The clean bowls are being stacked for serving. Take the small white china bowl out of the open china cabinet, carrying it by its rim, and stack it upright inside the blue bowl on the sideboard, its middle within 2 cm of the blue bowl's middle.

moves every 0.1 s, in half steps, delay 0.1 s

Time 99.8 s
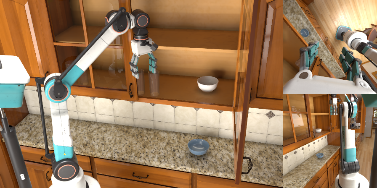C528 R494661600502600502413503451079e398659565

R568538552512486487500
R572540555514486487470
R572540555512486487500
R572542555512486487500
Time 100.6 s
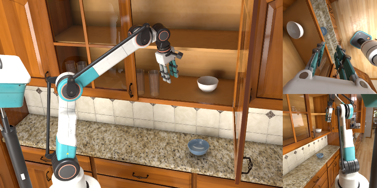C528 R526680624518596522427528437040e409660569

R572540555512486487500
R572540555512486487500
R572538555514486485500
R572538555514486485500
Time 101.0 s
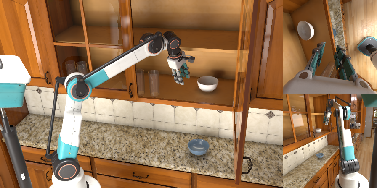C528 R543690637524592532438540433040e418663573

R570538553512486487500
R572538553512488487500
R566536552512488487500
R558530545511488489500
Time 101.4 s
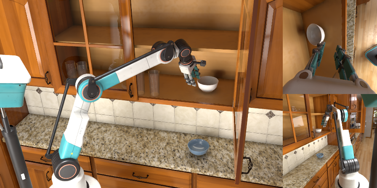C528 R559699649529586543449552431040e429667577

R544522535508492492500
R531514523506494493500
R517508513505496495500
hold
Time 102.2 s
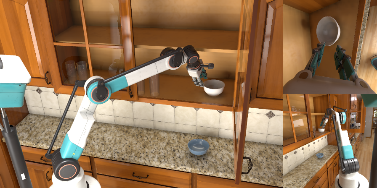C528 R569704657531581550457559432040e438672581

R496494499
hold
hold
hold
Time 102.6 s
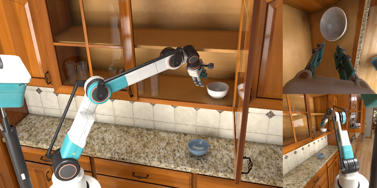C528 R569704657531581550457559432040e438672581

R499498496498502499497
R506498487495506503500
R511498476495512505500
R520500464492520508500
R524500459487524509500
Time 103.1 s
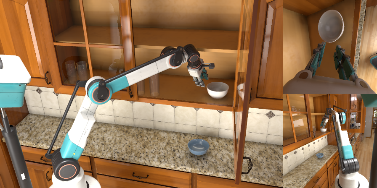C528 R570704654532583546452556432037e439673581

R523500461487522509500
R518500466490518507500
R512500472492514506500
R507498481495510505500
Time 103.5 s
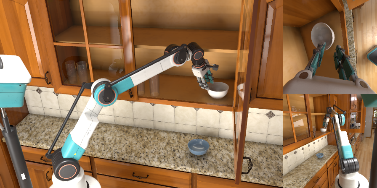C528 R576705646532588534438547437037e445677583

R503498490498506501500
hold
hold
hold
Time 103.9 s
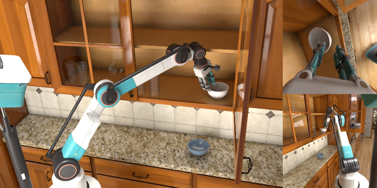C528 R577705644532590530434544439037e447678583

R504514507
R513530514
R516538517
R515536514
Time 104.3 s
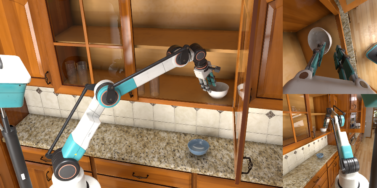C528 R578708645532590530434544439037e448679584

R510526509
R505518505
R501508502
hold
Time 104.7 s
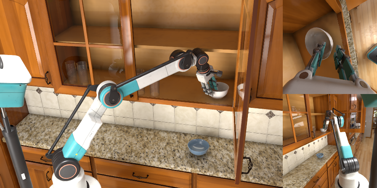C528 R581715648532590530434544439037e450681585

hold
hold
R499498498500500500463
hold
hold
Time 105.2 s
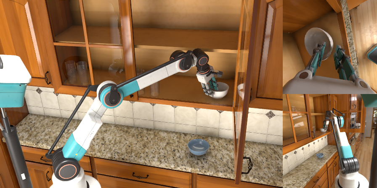C528 R582716648532590530434544439035e450681586

R496496499
hold
hold
R490486493
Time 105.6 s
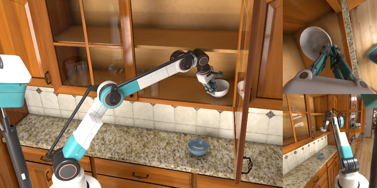C528 R582716648532590530434544439010e451682586

R480472482
R468468472
R462476466
R470486473
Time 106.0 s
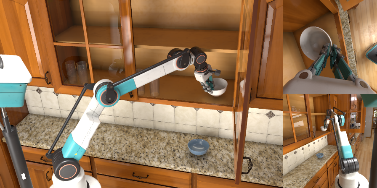C528 R577712644532590530434544439010e446678583

R487492488
hold
hold
R496496499
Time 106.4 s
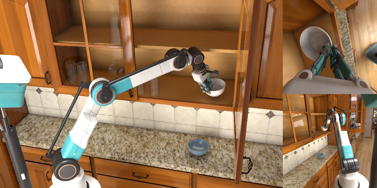C528 R575711642532590530434543439010e443675581

hold
hold
R495494496
hold
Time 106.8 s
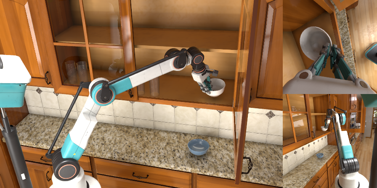C528 R575711642532590530434544439010e442675581

hold
hold
R489494474501498498500
R480494445501496498500
R470494415502494499500
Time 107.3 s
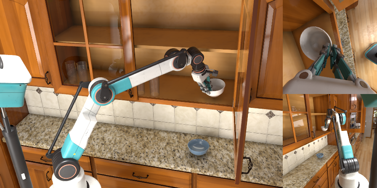C528 R574711640532590530434543438010e441674580

R467498402502494499500
R466510399501492496500
R464524405501492496500
R463546417501490498500
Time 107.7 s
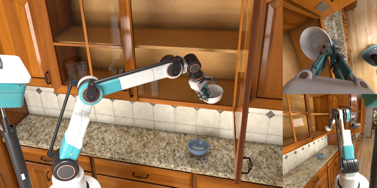C528 R567712620532589533439546436010e429667571

R463564432501490498500
R465580453501490498500
R468590472501490498500
R472596490501490498500
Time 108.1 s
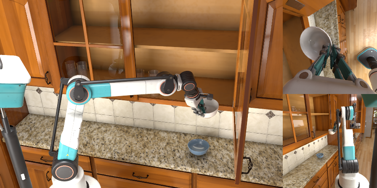C528 R560726605531588536444547432010e420663566

R475600499501490498500
R479600509501492498500
R481598515500492500500
R483596522500492500500
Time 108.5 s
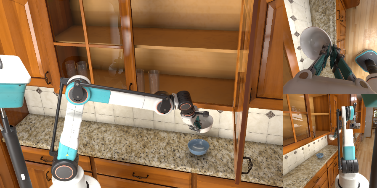C528 R555749604529587539450549428010e421663565

R488596528501492498500
R490594535501494498500
R493592542501494498500
R497590549501494498500
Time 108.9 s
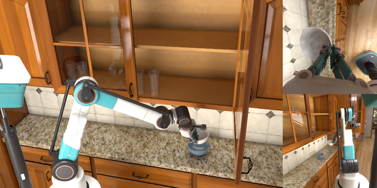C528 R553772610528587540455549425010e429666568

R499586554502494499500
R504582559
R507576564501496498500
R509570571
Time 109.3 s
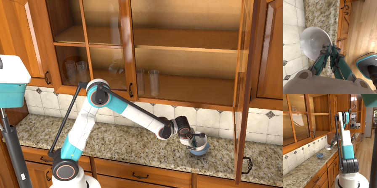C528 R553792622527587542458550424010e442673574

R511564578
R514554585502498501500
R514542589
R516530585502498499500
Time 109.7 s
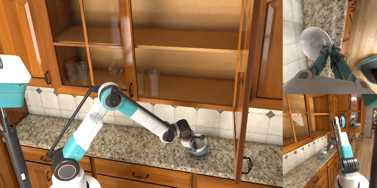C528 R557808640526587542459549423010e453683583

R514518575
R510506555
R506500539
R503496519
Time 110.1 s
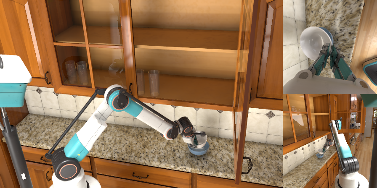C528 R560814656526587542460549423010e458690592

hold
hold
hold
hold
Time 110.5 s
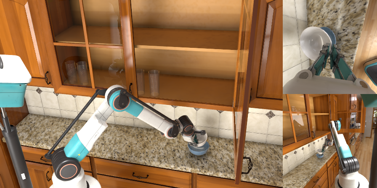C528 R561814659526587543460550423010e458691593

hold
R501496498
R502498499
hold
hold
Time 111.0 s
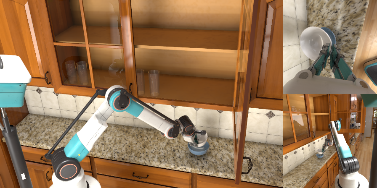C528 R561814659526587543460550423010e459692593

hold
R498504506495500503500
R503514511488500505500
R506524516481500507500
R506526516478500511500
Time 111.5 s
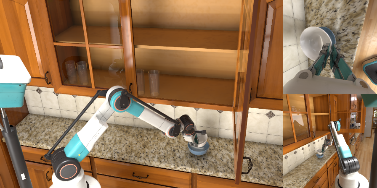C528 R562816660524589538459545421010e460694595

R504524516478500511500
R503520511481500509500
R500516506484500506500
R501512504486500506500
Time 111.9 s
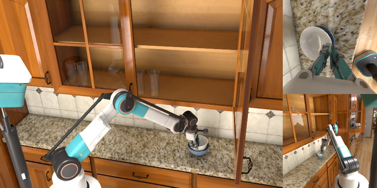C528 R563822664516596523456527415010e464702602

R501508504488500505500
R501506504491500504500
R499504502493500502500
R500500500
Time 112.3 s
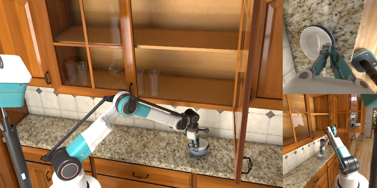C528 R564826665512599513455517412010e466707605

R499496498500500500500
R499496498500500500500
hold
hold
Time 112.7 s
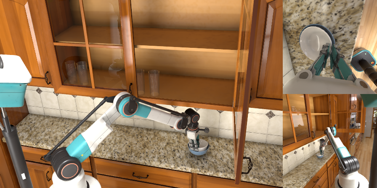C528 R564826665511599510455514412010e466708606

R499496498500500500514
R499496498
hold
hold
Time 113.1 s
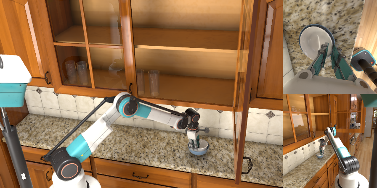C528 R564826665511599510455514412025e466709606

R499494498502500499505
R497480495507500496500
R492464485512500495526
R479460457515500492500
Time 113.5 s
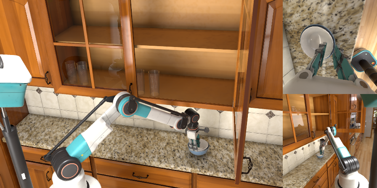C528 R564825665512598512455517412029e465706605

R468466429517500490540
R463474409517500492528
R464480405516500494540
R467484412514500494500
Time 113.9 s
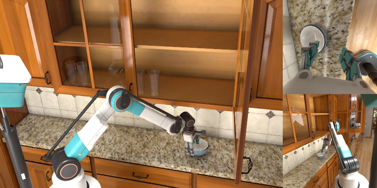C528 R558818652518595524456530415085e459692595

R468486420510500494525
R474490439507500496500
R481492455507500498500
R490494476
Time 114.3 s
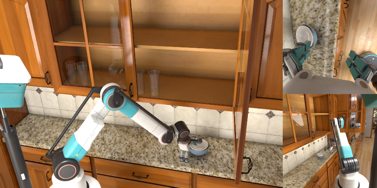C528 R551815635523592533458540418120e454684585

R496496493
hold
hold
hold
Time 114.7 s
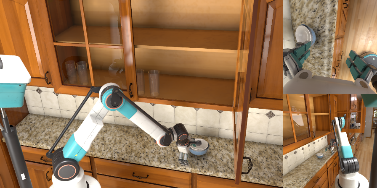C528 R550815632523591534458541419120e453683583

hold
hold
hold
hold
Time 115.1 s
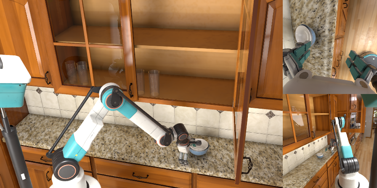C528 R550815632523591534458541419120e453683583

hold
hold
hold
hold
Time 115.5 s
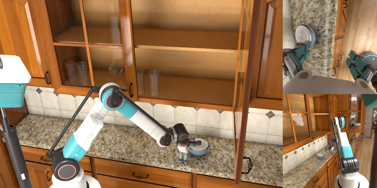C528 R550815632523591534458541419120e453683583

done
